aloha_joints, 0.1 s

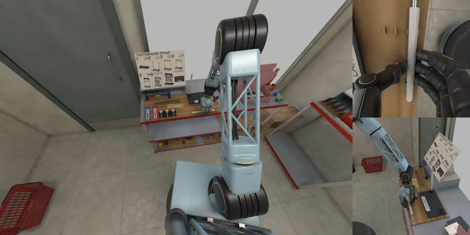R joints -15 42 -12 109 16 31 156, 682 67 34, 0 0 -100, -96 -29 0, 16, tips 0 -21 176, 30 19 178, 0 19 178, -30 19 178. Torso joints 543. Base. Camera 12 213 843, 57 8 -82, 14 -99 0
[-0.268, 0.729, -0.207, 1.908, 0.281, 0.535, 2.719, 0.10, 0.000, -0.021, 0.176, 0.030, 0.019, 0.178, 0.000, 0.019, 0.178, -0.030, 0.019, 0.178, 0.543, 0.000, 0.000, 0.000]

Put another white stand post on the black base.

[-0.267, 0.732, -0.205, 1.909, 0.282, 0.531, 2.717, 0.10, 0.000, -0.021, 0.175, 0.030, 0.019, 0.178, 0.000, 0.018, 0.178, -0.030, 0.019, 0.178, 0.543, 0.000, 0.000, 0.000]
